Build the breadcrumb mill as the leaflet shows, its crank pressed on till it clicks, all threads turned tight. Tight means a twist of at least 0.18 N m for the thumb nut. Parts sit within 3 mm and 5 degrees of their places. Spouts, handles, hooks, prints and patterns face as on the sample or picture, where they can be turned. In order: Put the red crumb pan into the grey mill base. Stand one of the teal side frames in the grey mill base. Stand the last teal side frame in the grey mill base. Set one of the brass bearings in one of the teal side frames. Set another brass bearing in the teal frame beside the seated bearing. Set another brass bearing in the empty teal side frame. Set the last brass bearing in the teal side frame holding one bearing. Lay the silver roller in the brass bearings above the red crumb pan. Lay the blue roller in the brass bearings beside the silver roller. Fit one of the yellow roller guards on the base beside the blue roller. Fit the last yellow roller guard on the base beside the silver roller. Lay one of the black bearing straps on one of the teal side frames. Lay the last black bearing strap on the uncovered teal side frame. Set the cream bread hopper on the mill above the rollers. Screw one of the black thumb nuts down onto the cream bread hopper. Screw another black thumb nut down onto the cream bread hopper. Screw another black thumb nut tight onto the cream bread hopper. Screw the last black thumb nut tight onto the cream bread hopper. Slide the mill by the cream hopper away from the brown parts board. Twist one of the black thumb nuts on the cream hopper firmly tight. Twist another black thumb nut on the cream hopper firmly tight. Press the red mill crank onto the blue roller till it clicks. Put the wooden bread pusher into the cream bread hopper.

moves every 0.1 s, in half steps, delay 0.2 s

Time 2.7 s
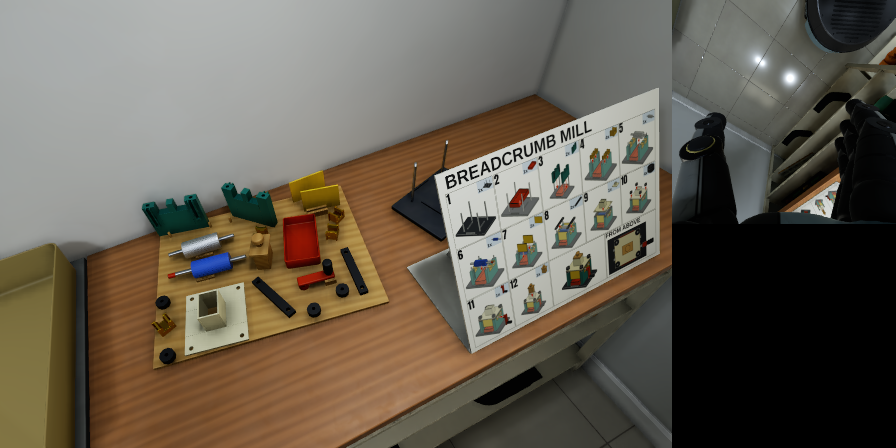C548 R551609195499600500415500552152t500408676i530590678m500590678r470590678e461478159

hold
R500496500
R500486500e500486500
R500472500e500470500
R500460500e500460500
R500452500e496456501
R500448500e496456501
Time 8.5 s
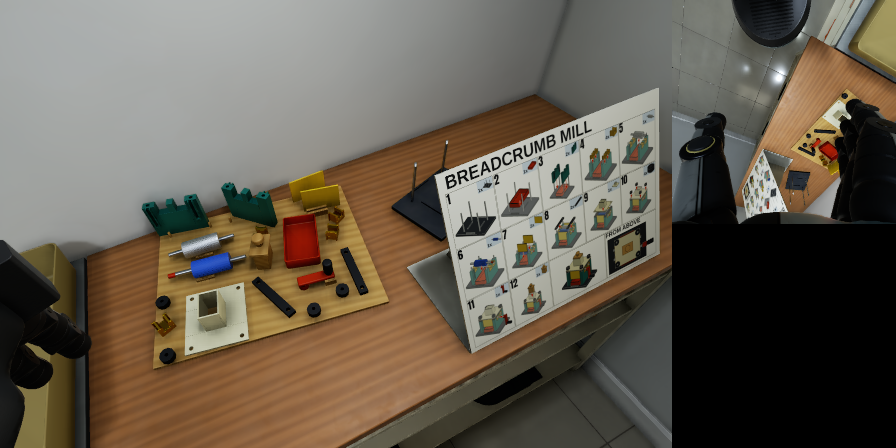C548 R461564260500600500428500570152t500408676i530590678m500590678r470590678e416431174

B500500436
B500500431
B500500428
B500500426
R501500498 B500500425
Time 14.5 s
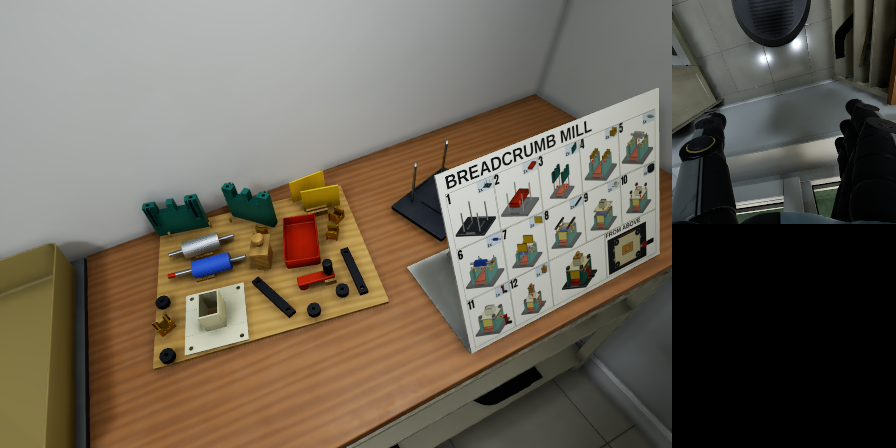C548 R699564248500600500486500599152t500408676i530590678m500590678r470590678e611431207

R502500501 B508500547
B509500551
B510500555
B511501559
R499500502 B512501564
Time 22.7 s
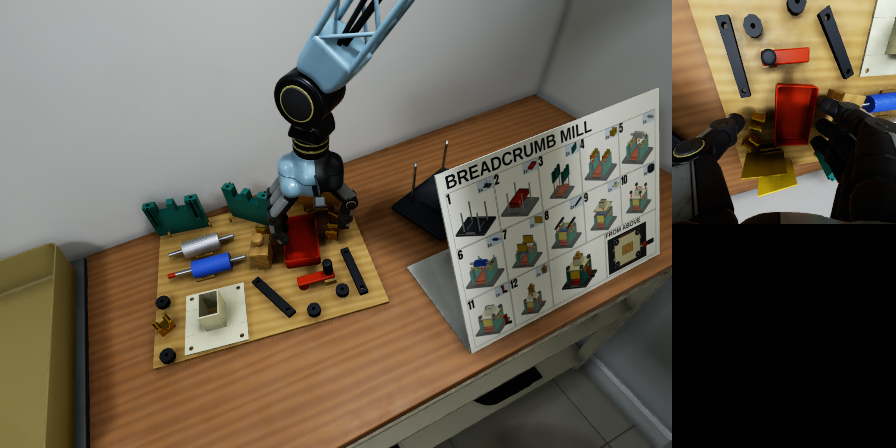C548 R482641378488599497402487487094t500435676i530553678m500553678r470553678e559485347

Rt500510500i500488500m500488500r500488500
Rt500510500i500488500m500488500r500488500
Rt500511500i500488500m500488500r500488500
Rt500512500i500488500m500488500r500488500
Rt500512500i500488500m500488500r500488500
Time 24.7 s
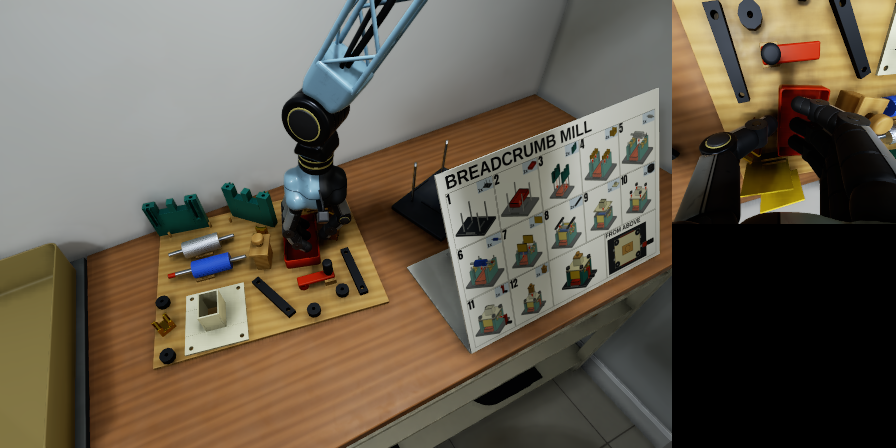C548 R482648378487599499402487488016t500479675i530518678m500518678r470518678e556489349

R501508498e497504501
Re497500501
hold
hold
Rt500501500i500499500m500499500r500499500
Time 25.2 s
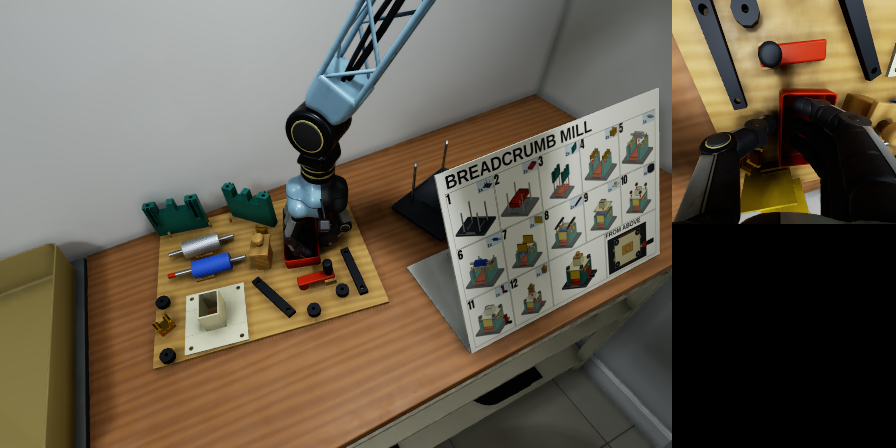C548 R482653378486599498402486489018t500478676i530519678m500519678r470519678e555491350

Rt500504500i500496500m500496500r500496500
R500500500
Rt500504500i500495500m500495500r500495500
Rt500504500i500495500m500495500r500495500
Rt500504500i500495500m500495500r500495500
Rt500504500i500495500m500495500r500495500
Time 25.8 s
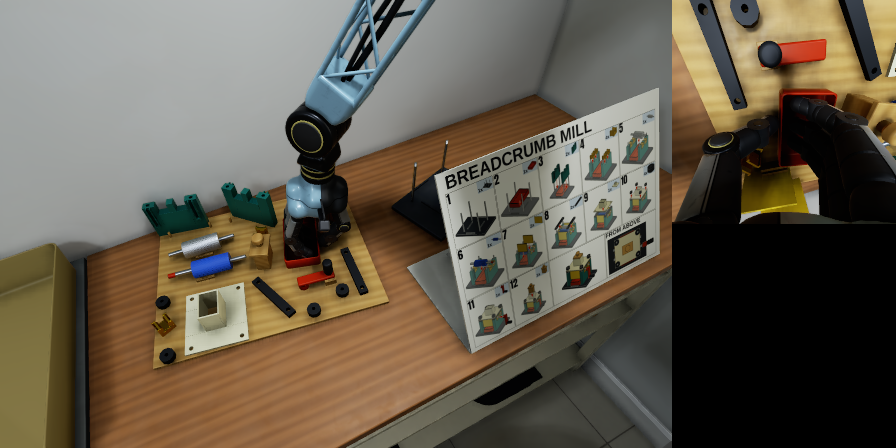C548 R482653378486599498402486489011t500482676i530516678m500516678r470516678e555492350

Rt500505500i500495500m500495500r500495500
Ri500495500m500495500r500495500
Rt500501500i500499500m500499500r500499500
Rt500508496i500496498m500496498r500496498
Rt500515492i500493496m500493496r500493496
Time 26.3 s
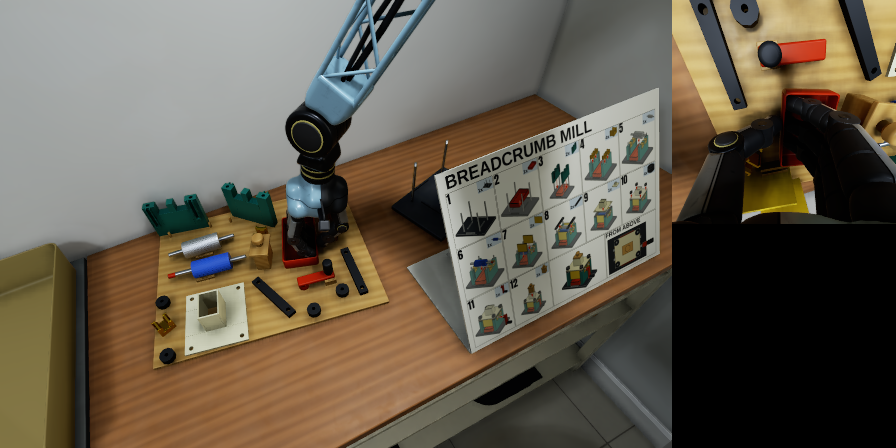C548 R482653378486599499402486489000t500486676i530509678m500509678r470509678e555491350

Rt500518491i500491496m500491496r500491496
R500500500i500492496m500492496r500492496
Rt500517492i500491496m500491496r500491496
R500502500
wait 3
R500490500
R502476501
R504452502
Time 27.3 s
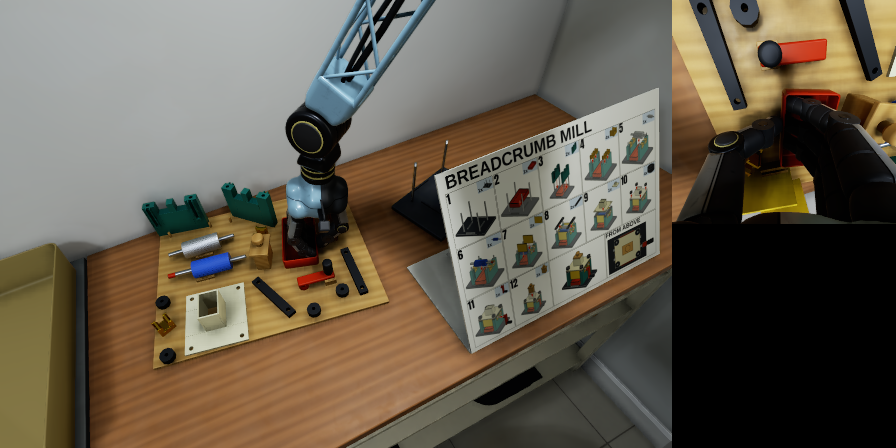C548 R482653378486599498402486489000t500488675i530508677m500508677r470508677e555492350

R512432503500498500500
R536416514500492500500
R561412525500486500500
R587422536500482500500
R602438541498478499500e614476500
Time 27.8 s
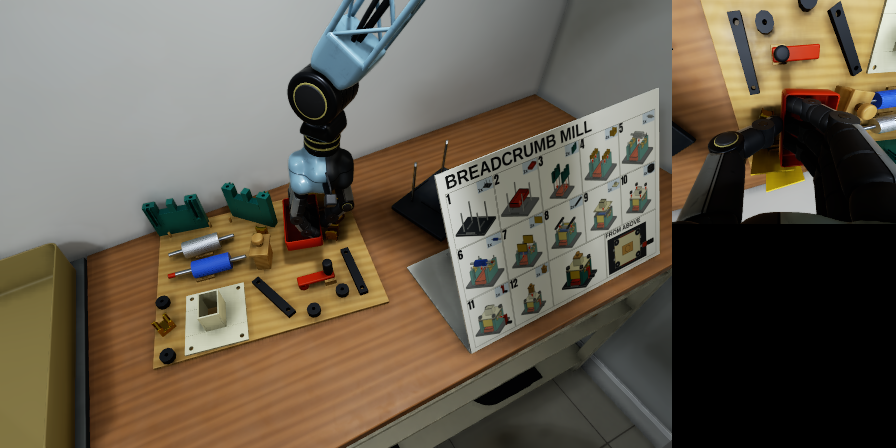C548 R487637380487599499402486485000t500488675i530508677m500508677r470508677e562483346

R613454546498474499500
R619464548498474499500
R621470549500474500500
R619472548500474500500
R619474548498474499500
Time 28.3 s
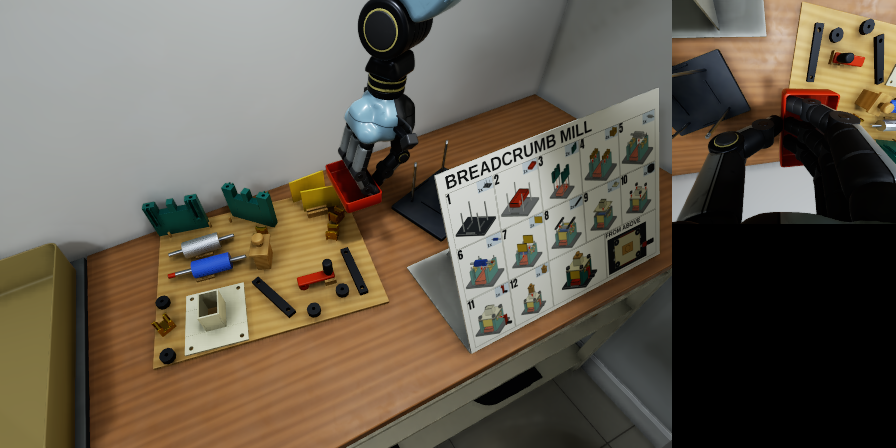C548 R516622391487599496408487464000t500488675i530508677m500508677r470508677e591475345

R619474548498474499500
R617478547500474500500e589512491
R613482546501476498500e583516491
R599496537501480498500e565520496
R580510531500482500500e548522499
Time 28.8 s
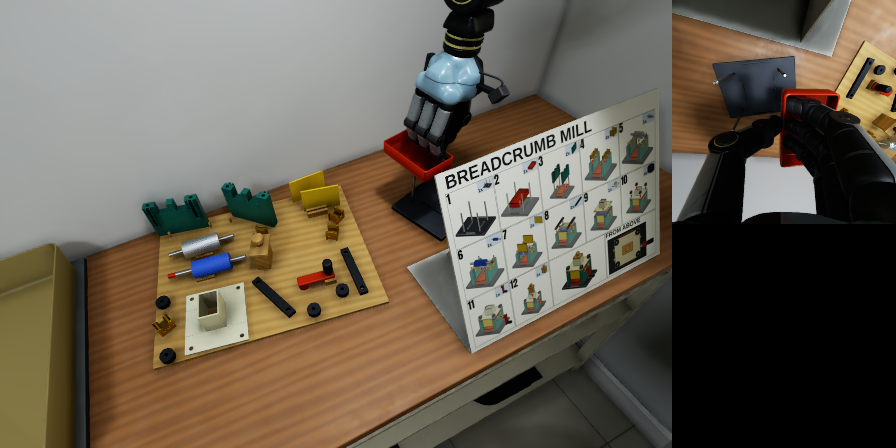C548 R548615404488599493419486443000t500488675i530508677m500508677r470508677e617476343

R550522520500488500500e527522508
R526528511e512520512
R507526503
R500516500
R498508499
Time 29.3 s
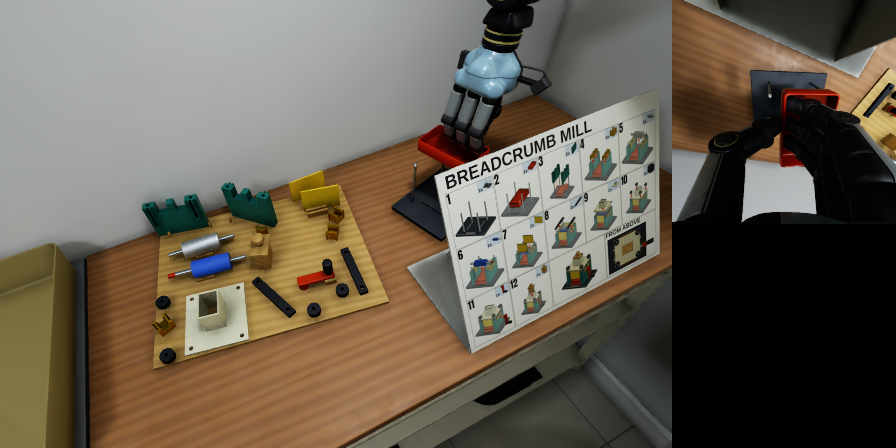C548 R564620410489599491426486434000t500488675i530508677m500508677r470508677e629483344

hold
hold
hold
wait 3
R499510497
R499524497498500499500
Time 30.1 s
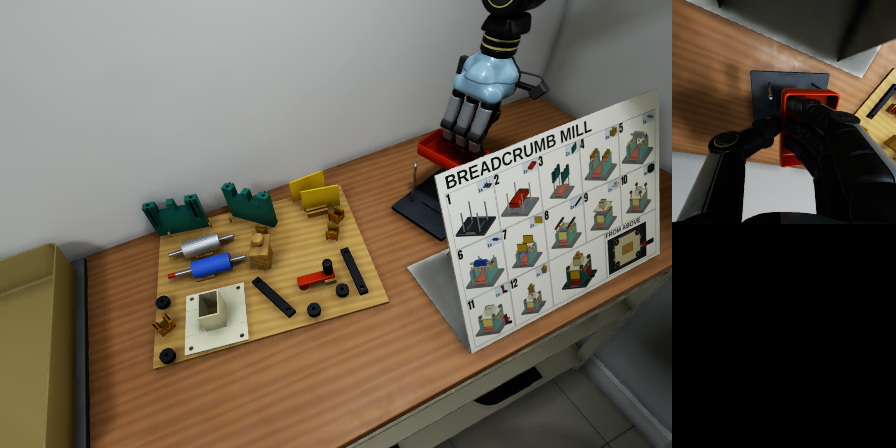C548 R564621410490599491426487434000t500488675i530508677m500508677r470508677e629483344

R499544497499500497500
R499560497501500494500
R499572497501500492500
R496576498503500493500
R500566500502500495500
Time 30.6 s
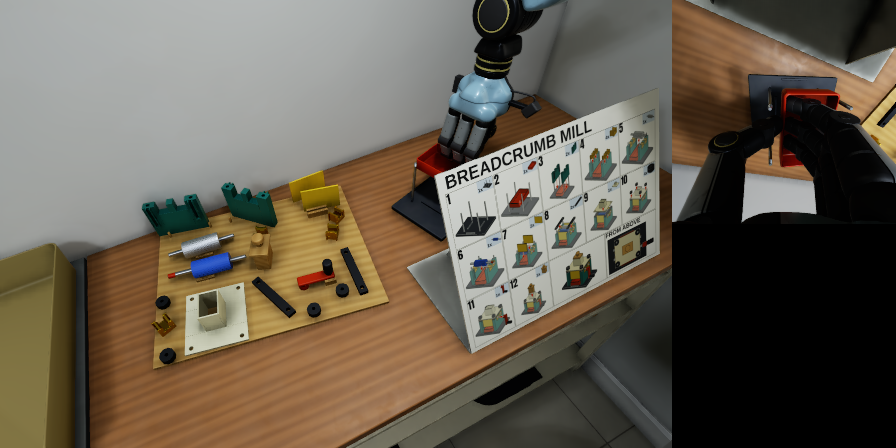C548 R563632410493599491426488434000t500488675i530508677m500508677r470508677e626487348

R501548498502500495500
R501530498
R498518499
hold
hold
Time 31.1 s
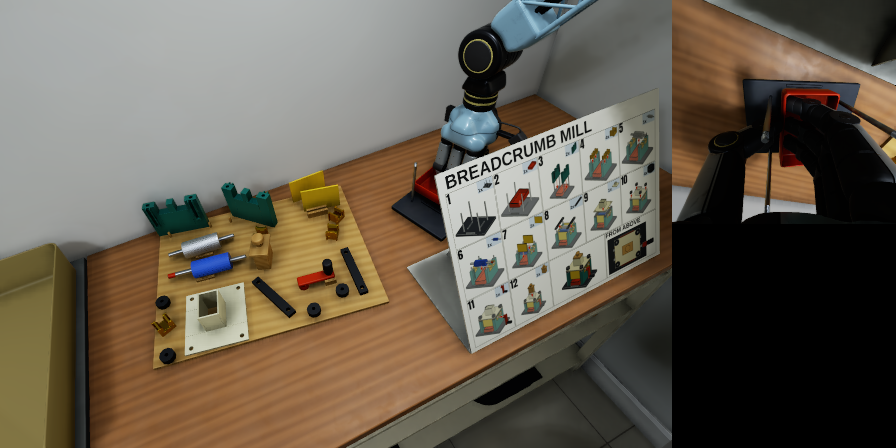C548 R563646409497600492425493434000t500488675i530508677m500508677r470508677e620494355

hold
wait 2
R501504498
R501510498
R500512500
R501510503
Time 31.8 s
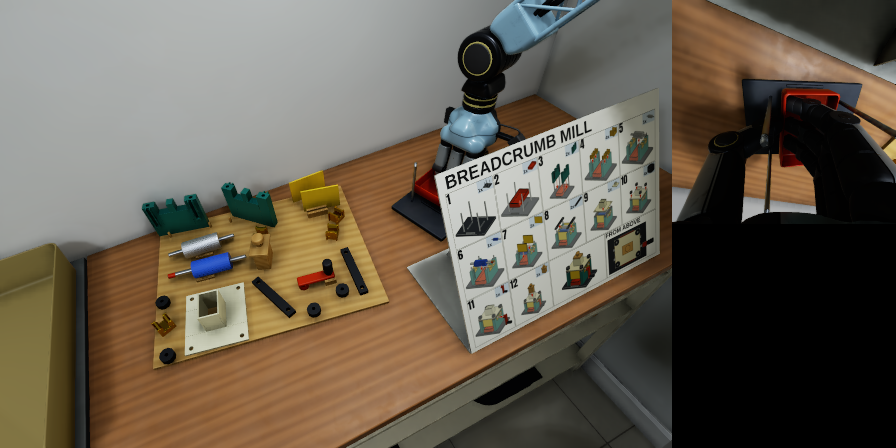C548 R563647409497600493425493434000t500488675i530508677m500508677r470508677e619495355

R500510500
R500508500
hold
hold
hold
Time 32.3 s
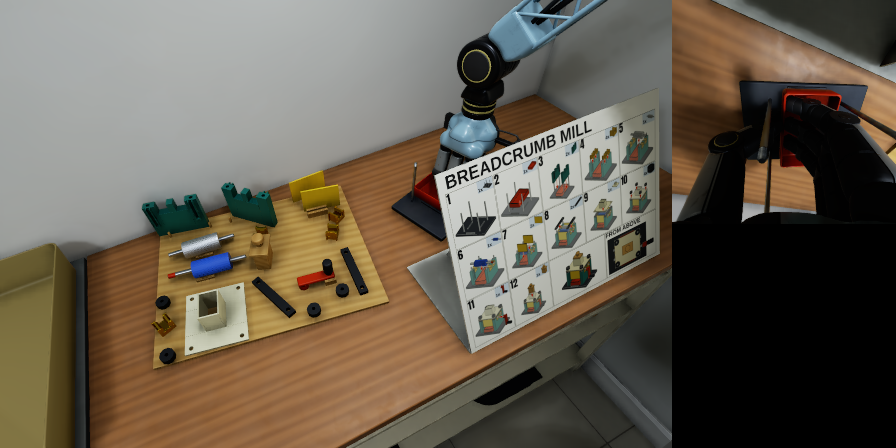C548 R563650409497600492425493434000t500488675i530508677m500508677r470508677e619497356

R498498499501502498500
R496496500
R494496499500500500500
R496500500499500502500
R500504500498500505500
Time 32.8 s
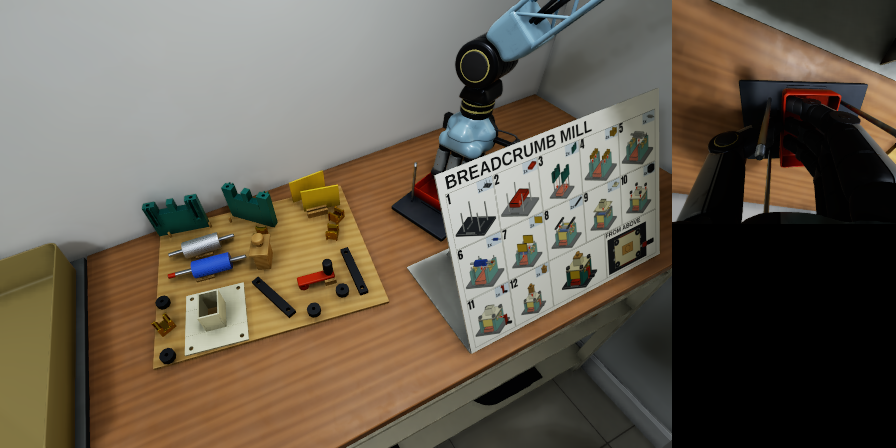C548 R563650410498600493425493435000t500488675i530508677m500508677r470508677e618496356

R502506501499500508500e532518501
R504508500498500510500
R504508500499500508500
R502504501498500505500
R500502500499500502500
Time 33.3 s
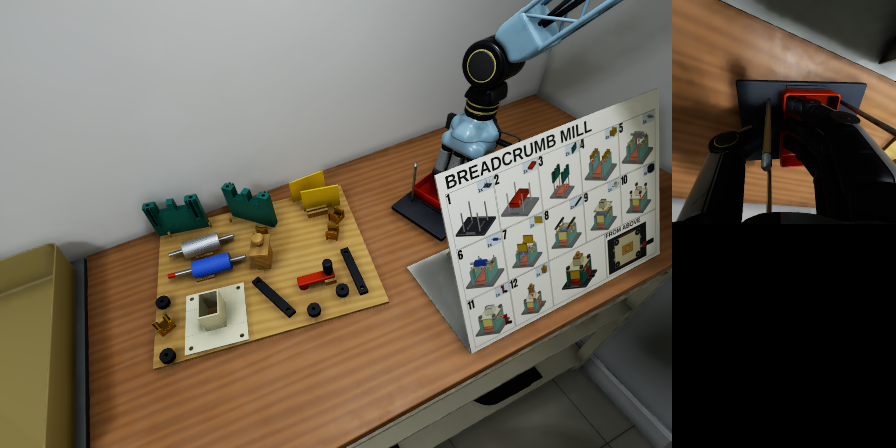C548 R563651410491599491425487435000t500488675i530508677m500508677r470508677e625500356

hold
hold
Rt500513494i500494497m500493497r500493497
Rt500504498i500498499m500498499r500498499
Rt500499500i500501500m500501500r500501500
hold
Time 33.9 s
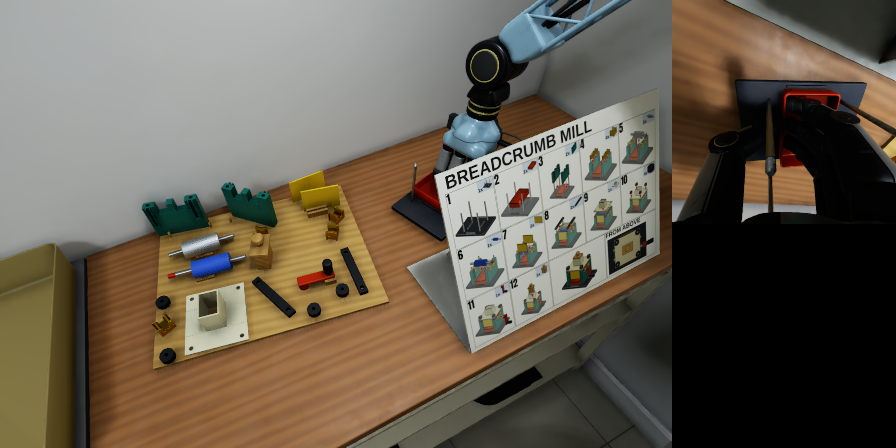C548 R563651410490599491426487435000t500487675i530508677m500508677r470508677e625501356

Rt500499500i500501500m500501500r500501500
Rt500499500m500501500r500501500
Rt500497500i500503500m500503500r500503500
Rt500493500i500507500m500507500r500507500
Rt500493500i500507500m500507500r500507500
Rt500496500
hold
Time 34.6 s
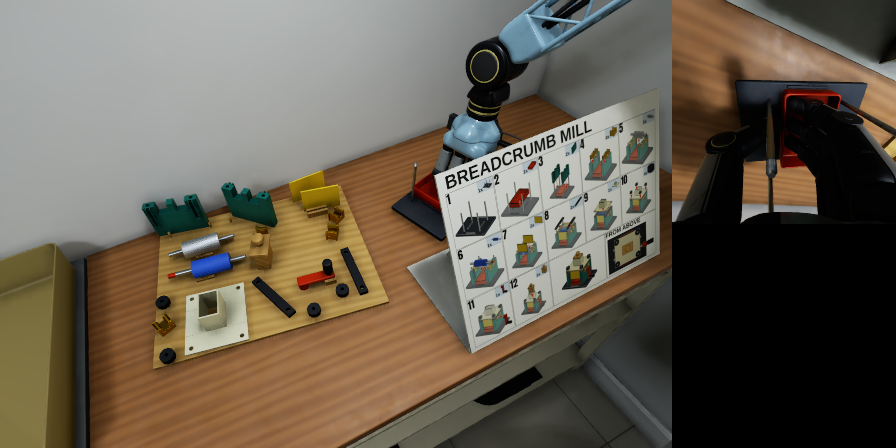C548 R563652410490599491426487435006t500483675i530512678m500513678r470513678e625501356

hold
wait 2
R500498500
R500490500
R500482500
R500472500
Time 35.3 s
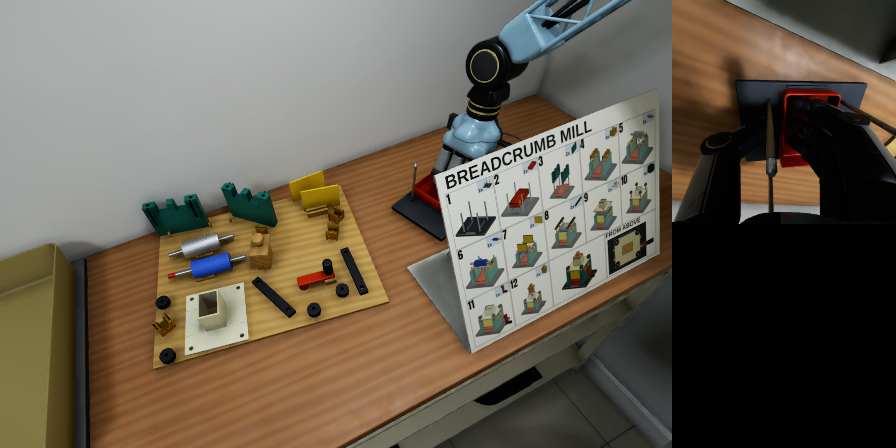C548 R563651410490599491426487435015t500479675i530518678m500518678r470518678e625501356

R500468500
R500474500
R499484497
hold
R500498500
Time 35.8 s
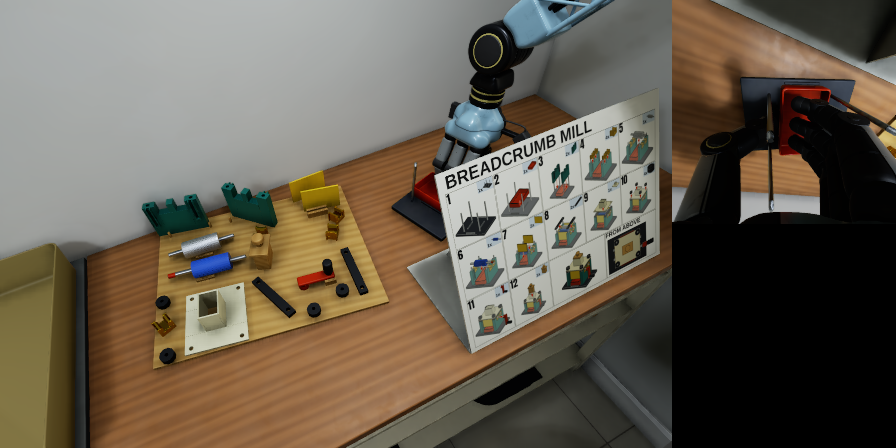C548 R563644410490599491425487435015t500479675i530518678m500518678r470518678e626496354

hold
hold
R500490500t500498500i500503500m500503500r500503500
R498476499t500494500i500507500m500507500r500507500
R494454499t500491500i500510500m500510500r500510500
R486434498500498500500t500489500i500511500m500511500r500511500
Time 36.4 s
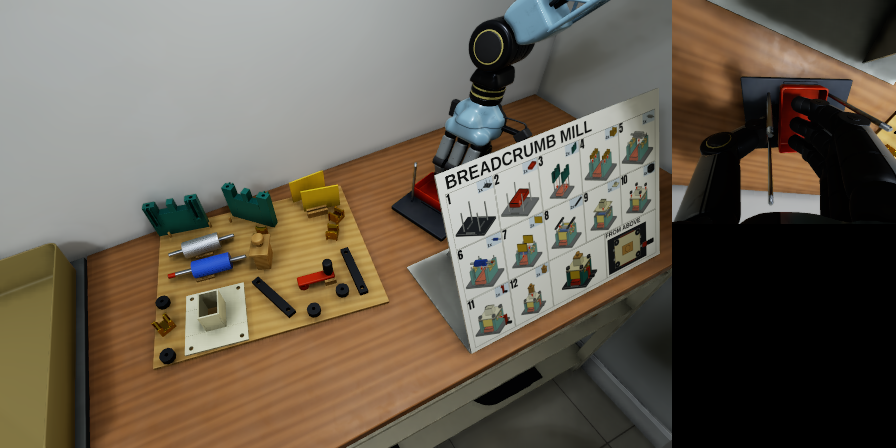C548 R563642410490599491425487435019t500478675i530520678m500520678r470520678e626494353

R462418496500496500500t500491500i500509500m500509500r500509500
R436412496500494500500
R407422494500490500500e455470493
R388440490501488498500e443486505
R380460491501486498500e430498515
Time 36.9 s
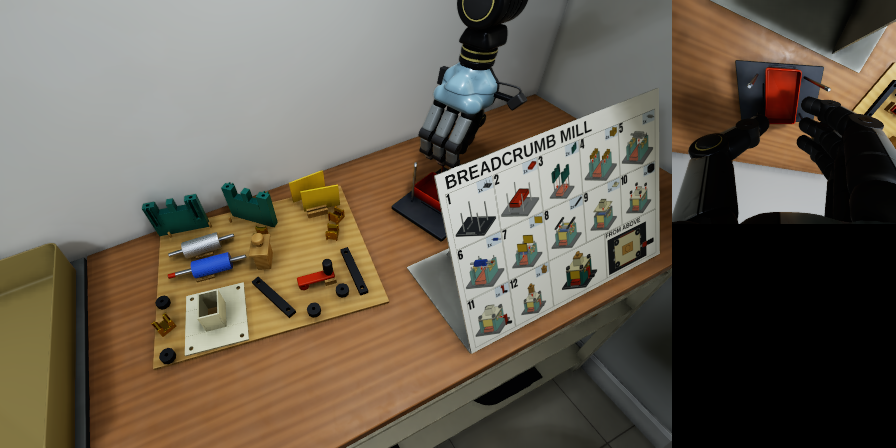C548 R550621409491599491429487431042t500467676i530532678m500532678r470532678e620484348

R372472492501486498500
R371482491500486500500
R369486490500486500500
R371486491503486499500
R369484490503486499500
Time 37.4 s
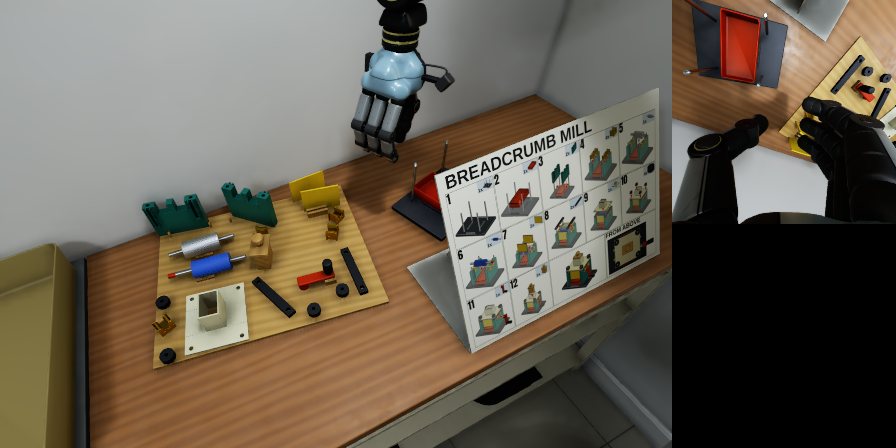C548 R516614406493599490438488422043t500466676i530532678m500532678r470532678e599486352

R370484488502486501500e417528516
R373486490502486501500e417532514
R373486490502486501500e411534509
R370484488503486499500e404536504
R371486489503486499500
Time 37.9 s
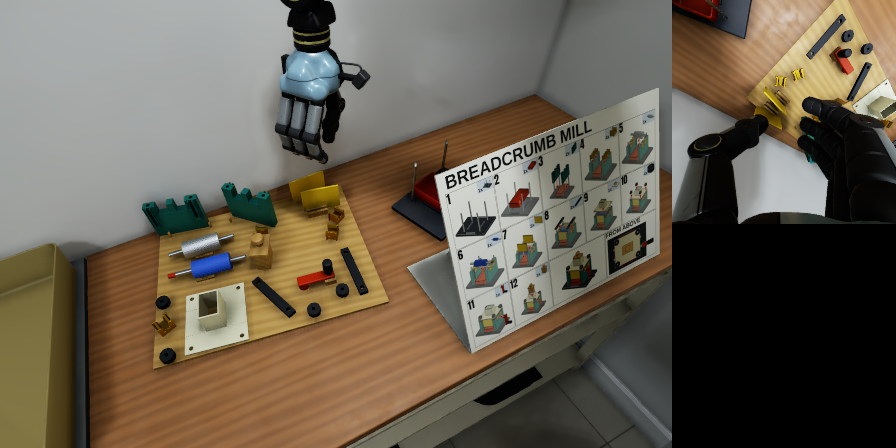C548 R485610404495599491448490415043t500466676i530532678m500532678r470532678e580491356

R377488492504488502500
R394492493504488502500
R414494493502490501500
R439502495502494501500
R460508497502496501500
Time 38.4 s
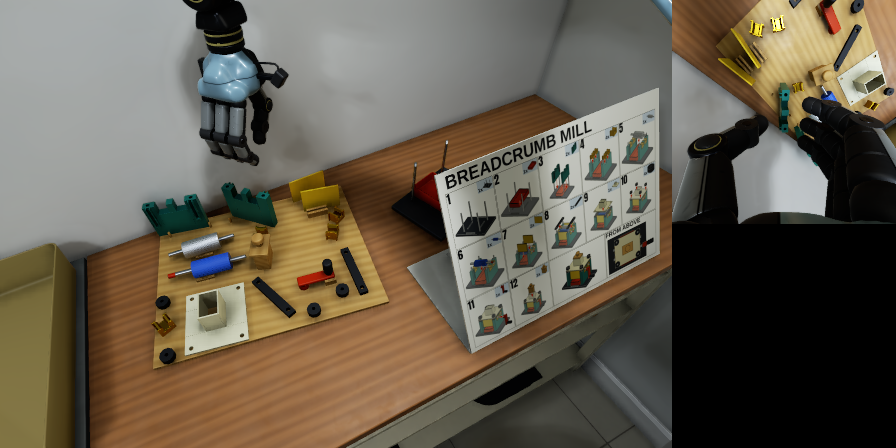C548 R452607402497600492459491409043t500466676i530532678m500532678r470532678e554502355

R480510500
R494510499
R502508501
hold
hold
